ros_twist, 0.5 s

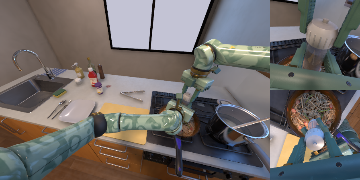R 523 -168 291, -1 0 -100, -78 -63 1, 42. L 534 -175 235, 84 -50 -22, -52 -86 -1, 38. Camera 126 18 612, 76 16 -63, 21 -98 0

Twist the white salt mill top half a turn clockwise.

right_twist: {linear: {x: -0.001, y: -0.001, z: 0.000}, angular: {x: -0.02, y: 0.00, z: -2.03}}
right_gripper: {position: 0.033}
left_twist: {linear: {x: 0.000, y: 0.000, z: 0.000}, angular: {x: 0.00, y: 0.00, z: 0.00}}
left_gripper: {position: 0.000}
